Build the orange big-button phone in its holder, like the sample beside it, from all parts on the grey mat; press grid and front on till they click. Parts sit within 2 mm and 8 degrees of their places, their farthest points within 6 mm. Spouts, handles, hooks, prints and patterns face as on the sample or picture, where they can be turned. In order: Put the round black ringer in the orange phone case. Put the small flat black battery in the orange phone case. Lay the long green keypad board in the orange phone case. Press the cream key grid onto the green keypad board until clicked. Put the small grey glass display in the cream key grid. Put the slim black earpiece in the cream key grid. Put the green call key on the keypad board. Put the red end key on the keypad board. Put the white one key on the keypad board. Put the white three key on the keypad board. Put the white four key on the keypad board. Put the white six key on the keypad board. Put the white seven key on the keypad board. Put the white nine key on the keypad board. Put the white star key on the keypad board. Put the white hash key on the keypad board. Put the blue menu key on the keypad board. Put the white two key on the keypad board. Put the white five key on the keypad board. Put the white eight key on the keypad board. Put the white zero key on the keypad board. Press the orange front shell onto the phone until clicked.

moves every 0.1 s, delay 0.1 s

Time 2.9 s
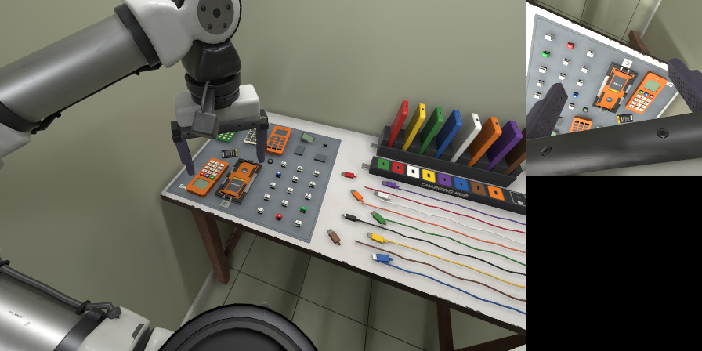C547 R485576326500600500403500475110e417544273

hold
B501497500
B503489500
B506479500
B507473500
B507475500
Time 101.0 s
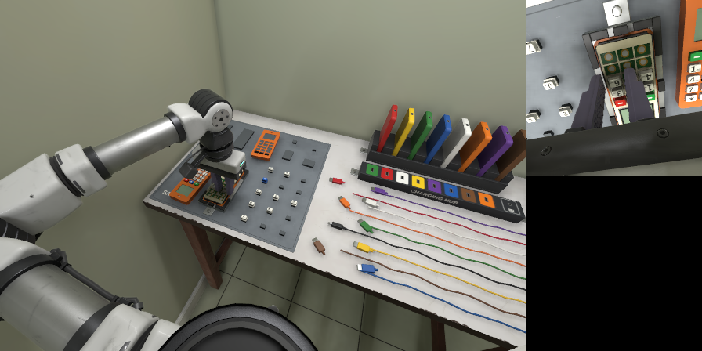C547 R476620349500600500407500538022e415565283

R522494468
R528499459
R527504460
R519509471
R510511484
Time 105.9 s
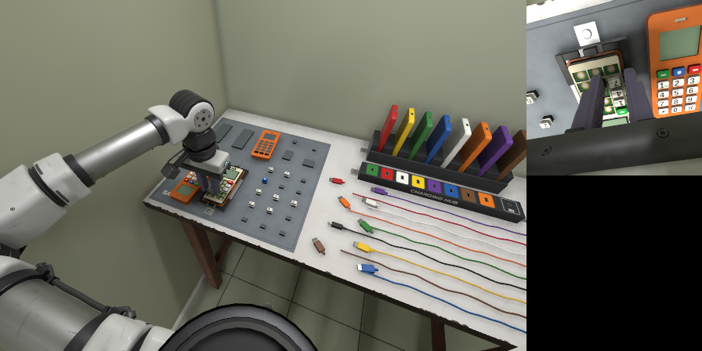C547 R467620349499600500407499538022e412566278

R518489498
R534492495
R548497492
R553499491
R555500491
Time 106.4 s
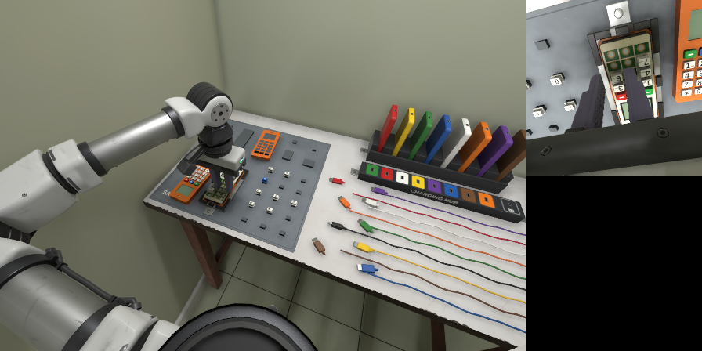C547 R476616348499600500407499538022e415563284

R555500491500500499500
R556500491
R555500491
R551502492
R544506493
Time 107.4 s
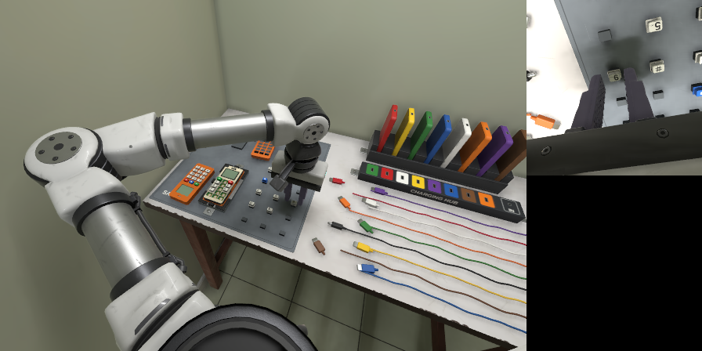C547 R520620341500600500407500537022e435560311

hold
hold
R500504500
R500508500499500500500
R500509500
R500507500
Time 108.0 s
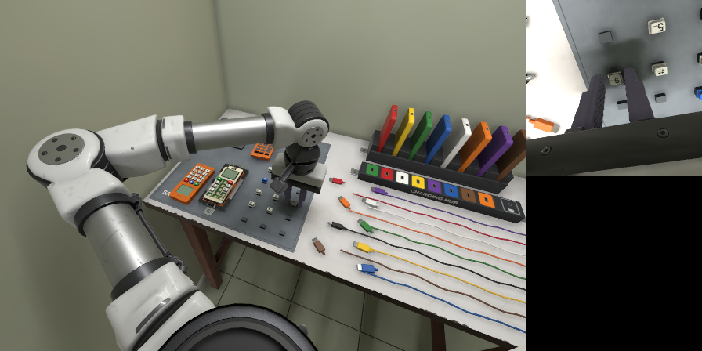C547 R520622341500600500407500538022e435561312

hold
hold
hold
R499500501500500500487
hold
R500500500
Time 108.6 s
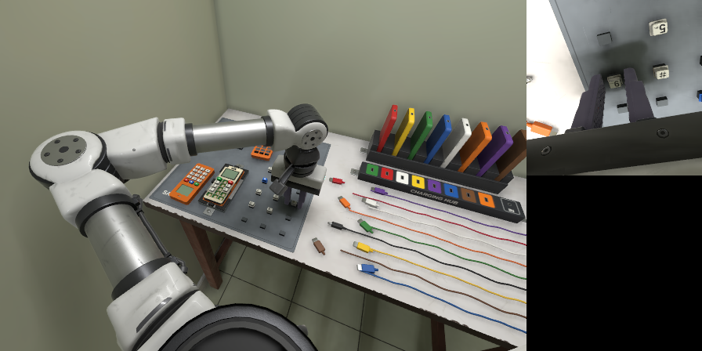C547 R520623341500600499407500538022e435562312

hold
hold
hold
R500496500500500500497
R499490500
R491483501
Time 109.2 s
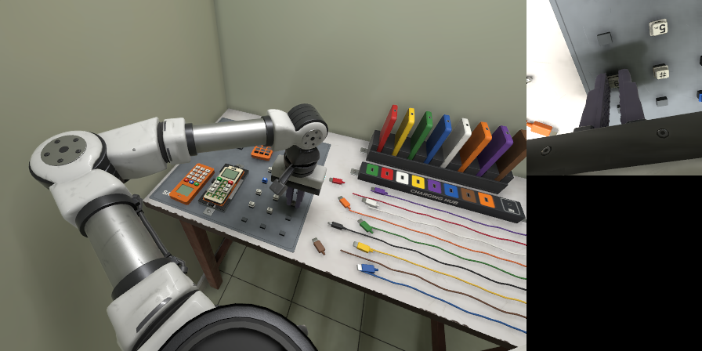C547 R520623341500600499407500538012e435562312

R476479503
R459482505
R448490506
R442497507
R441500507
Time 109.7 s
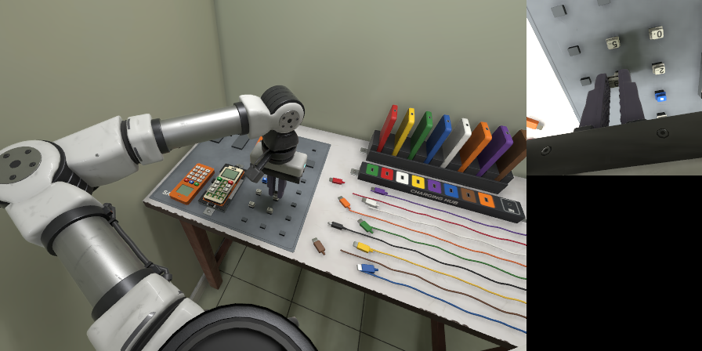C547 R506615343500600499407500538011e426560301

R442501507
R445502506
R456504505
R472507503
R486507502
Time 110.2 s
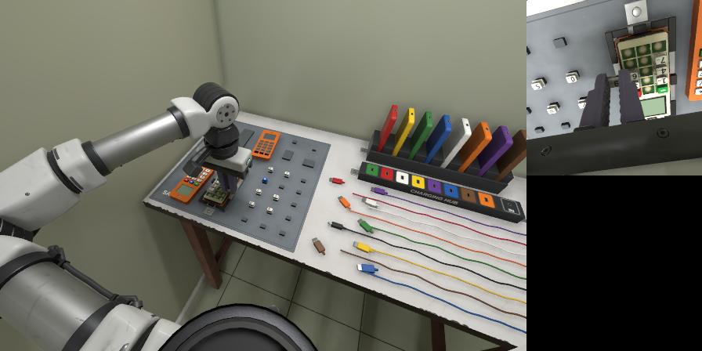C547 R478616346500600499407501538011e415563283

R495504501
hold
hold
R501503500
R500506500
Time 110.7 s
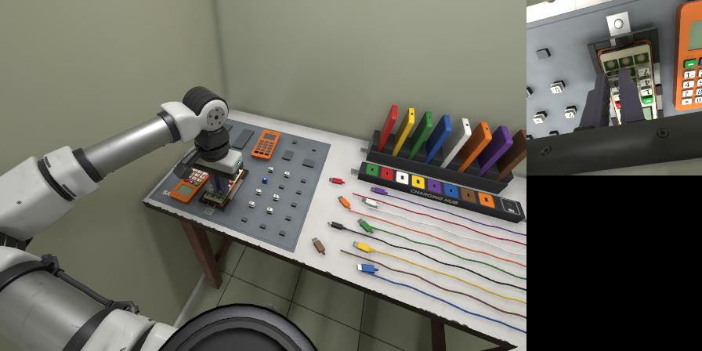C547 R474618346500600499407500538011e414564281

R500507500
R500506500
hold
R500502500501500500511
hold
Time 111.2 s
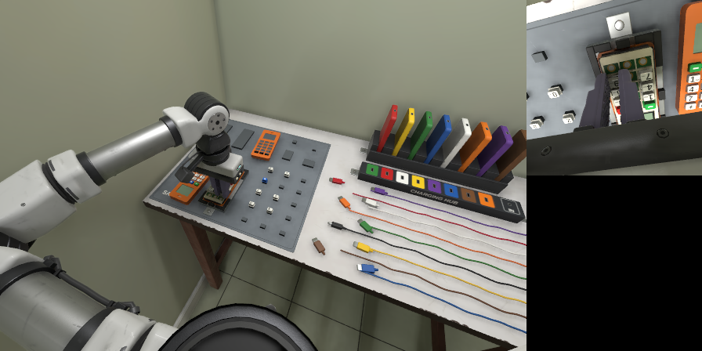C547 R475620346500600499407500538011e413566281

hold
hold
R501499500
R502493500
R505488502
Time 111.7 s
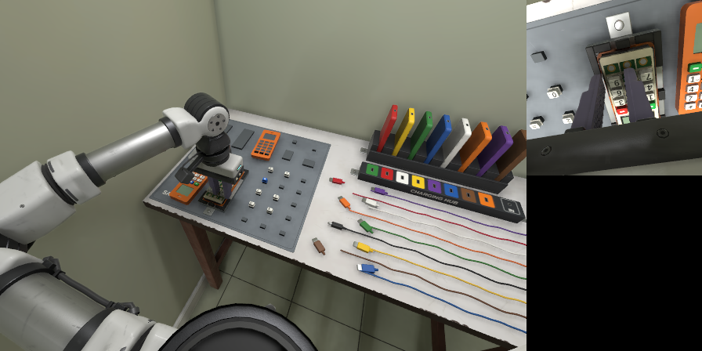C547 R475620346500600500407500538022e413566280

R519489509
R535493517
R548497523
R552499524
R554500525
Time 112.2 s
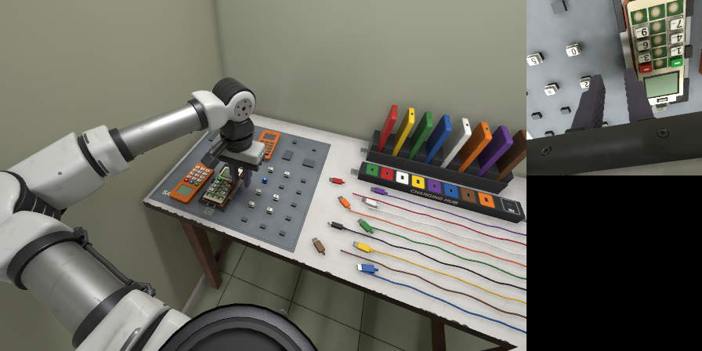C547 R489616353500600500407500538022e420563292

R553501525
R551502524
R545505521
R531509514
R516511508
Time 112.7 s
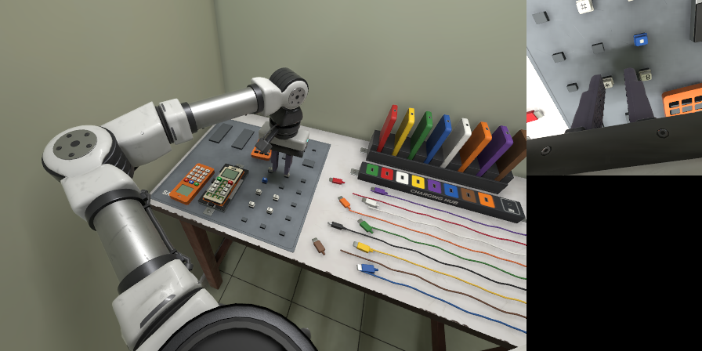C547 R514618365500600500407500538022e438561314

R505508503
hold
hold
hold
R500503500
R501507500
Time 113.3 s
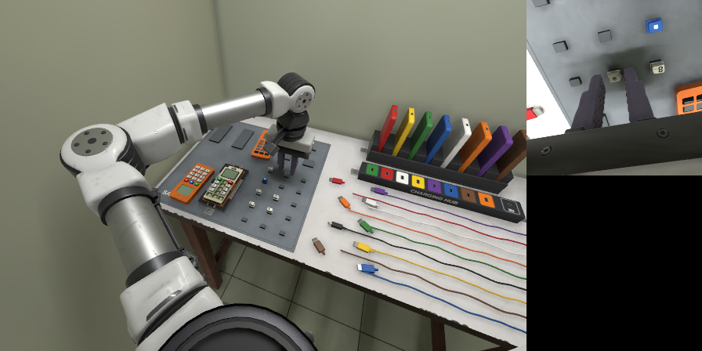C547 R517620366500600500407500538022e441563317

R501509500
R500507500
R500504500
hold
hold
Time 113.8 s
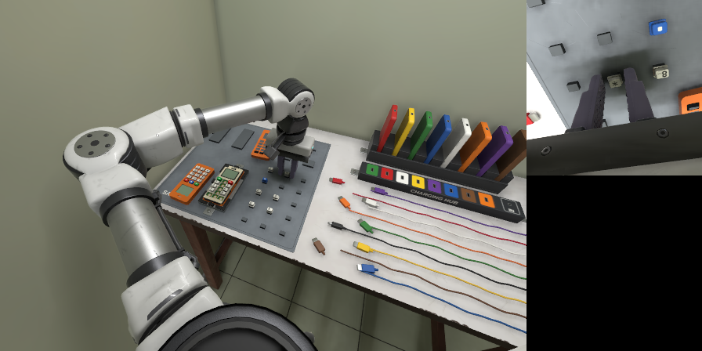C547 R517623366500600500407500538022e441565318

R500500500500501500487
hold
hold
hold
R500499500
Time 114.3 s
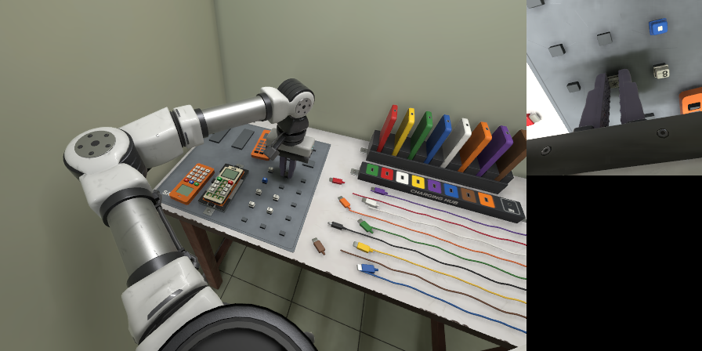C547 R517623366500600500408500538012e441565318

R499494500
R497487499500500500497
R486481495
R473478489
R458485484
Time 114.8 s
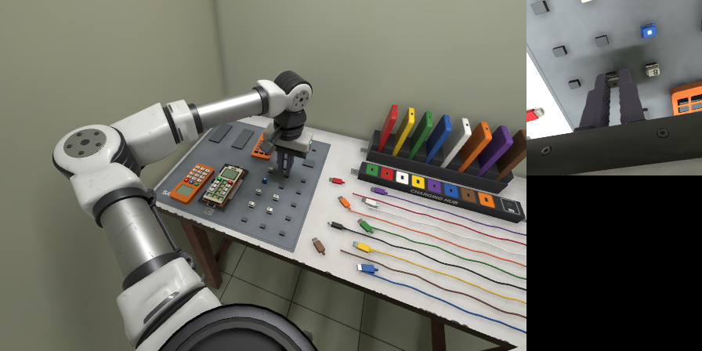C547 R513618365500600500408500538011e440562316

R450493481
R446500479
R446500479
R446500479
R446500479
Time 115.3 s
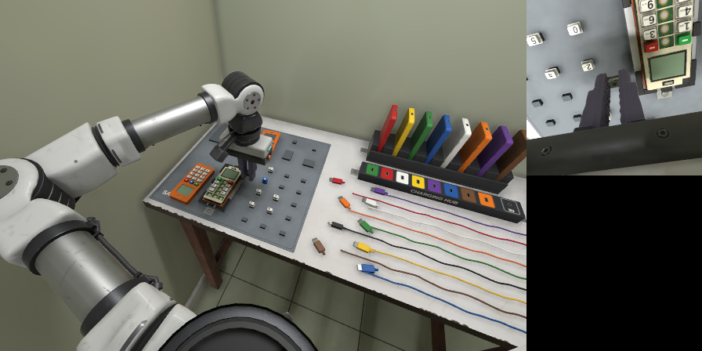C547 R491615356500600500408500538011e423562297

R449501480499499501500
R455503483
R468506488
R481507493500500500500
R493505497
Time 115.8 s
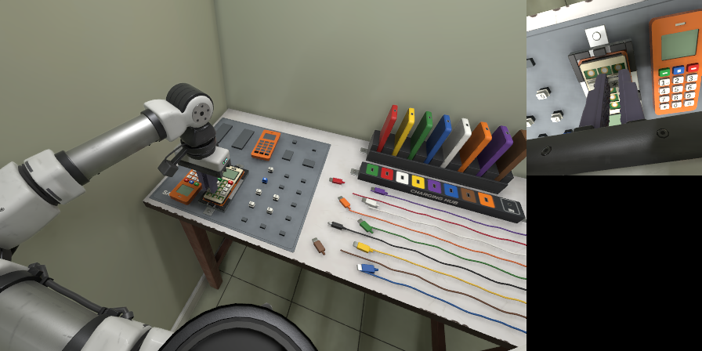C547 R467617347500600500407500538011e412564277

hold
hold
hold
R500503500
R500506500
R500507500
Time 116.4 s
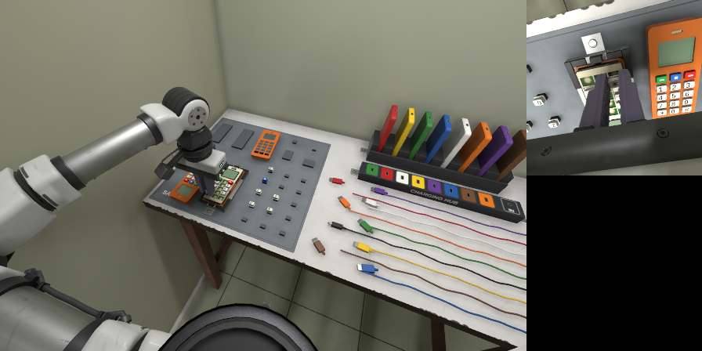C547 R466618346500600500407500538011e411565275

R500506500
R500504500
R500502500500500500511
hold
hold
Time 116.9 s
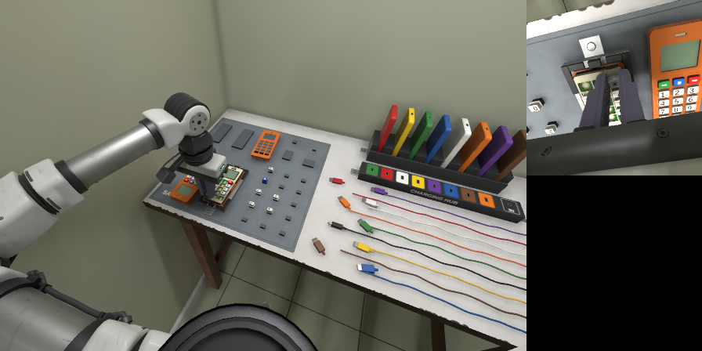C547 R465620346500600500407500538011e411566275

hold
hold
hold
R500499500
R501494500
R504489500
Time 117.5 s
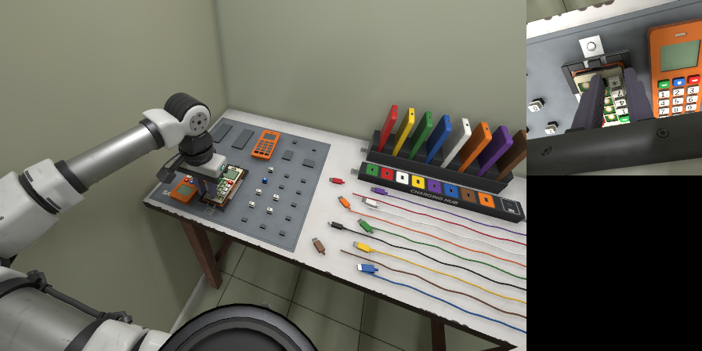C547 R466620346500600500407500538022e411566275

R519489500
R535493500
R549497500
R554499499
R556500499
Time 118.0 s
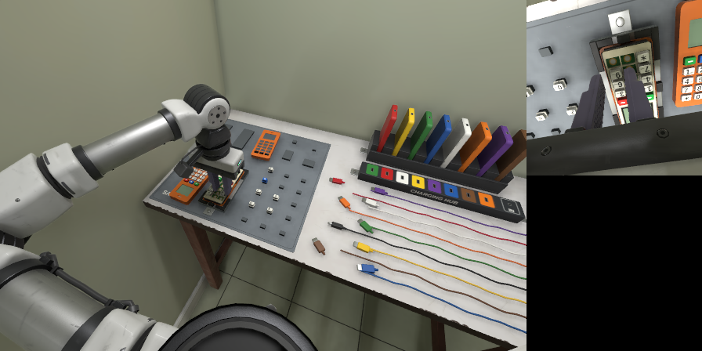C547 R478616346499600500407499538022e415563283

R556501499
R552503500
R545505499
R530509500500500499500
R516510500
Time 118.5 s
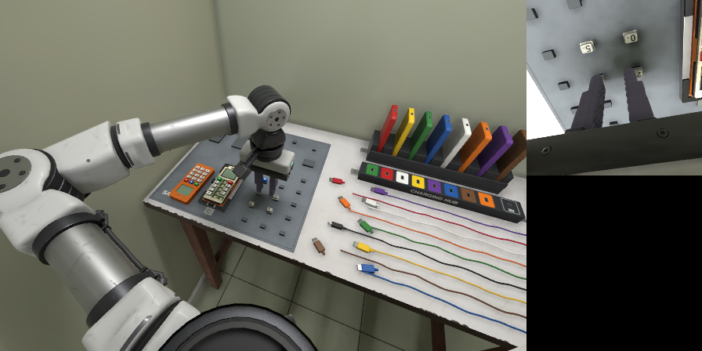C547 R504617346499600500407499538022e426560302

R506508500
hold
hold
hold
R499504500
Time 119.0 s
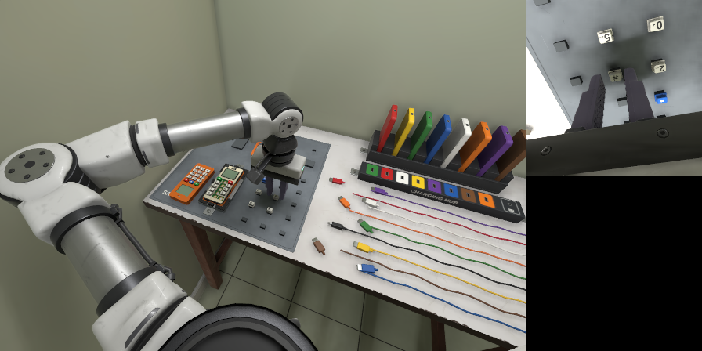C547 R509620346500600500407500538022e429562305

R499507500
R499509500
R500507500
hold
hold
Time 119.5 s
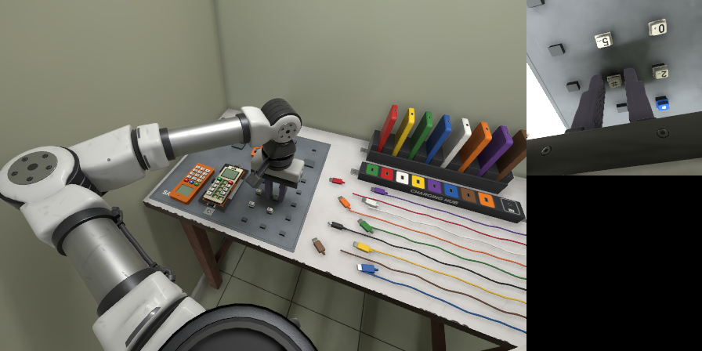C547 R508623346500600500407500538022e428563305

R500500500
R500500500500500500487
hold
hold
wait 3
R500497500
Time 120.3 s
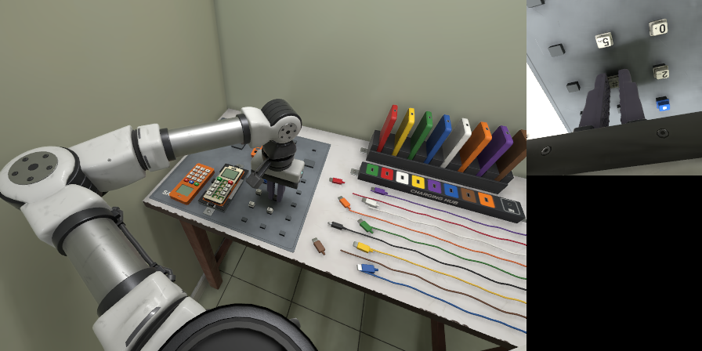C547 R508623346500600500407500538012e428563305

R500493500500500500497
R495486500
R485479499
R472480498
R460488497
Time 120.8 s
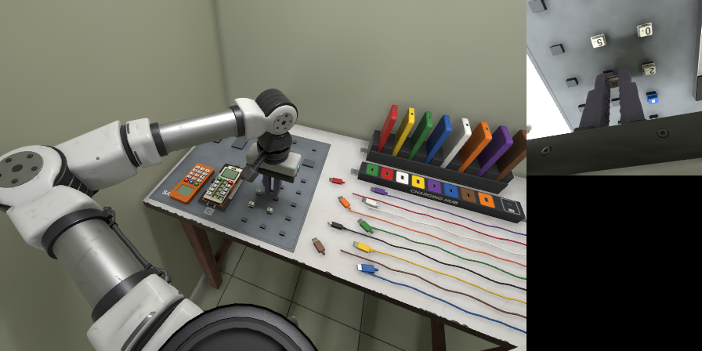C547 R505617345500600500407500538011e427561303

R452496497
R449499496
R451501496
R456503496
R466505498500500501500
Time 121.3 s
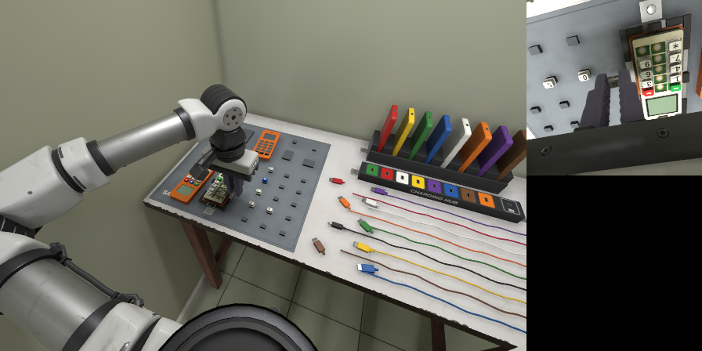C547 R483615344500600500407500538011e416562285

R479506499
R491506499
hold
R499501500
hold
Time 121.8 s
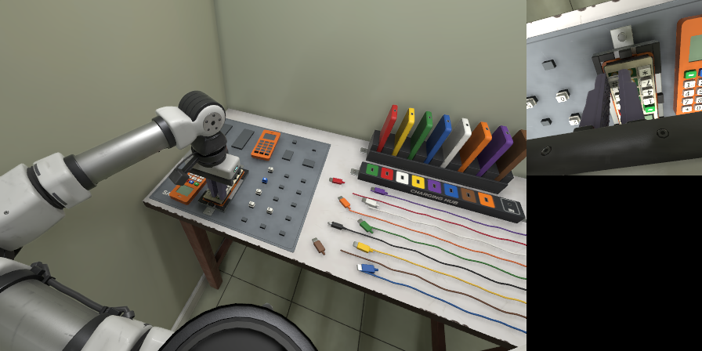C547 R473618343500600500407500538011e412564277

hold
R500503500
R500505501
R500506501
R500505501
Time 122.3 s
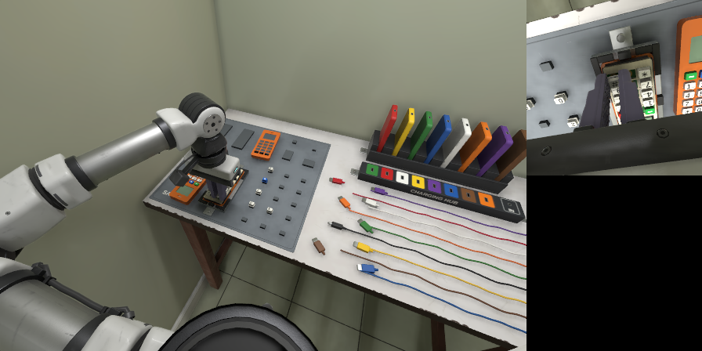C547 R473619343500600500407500538011e412565277

R500504500
R500502499500500500511
hold
R500501500
R500501500
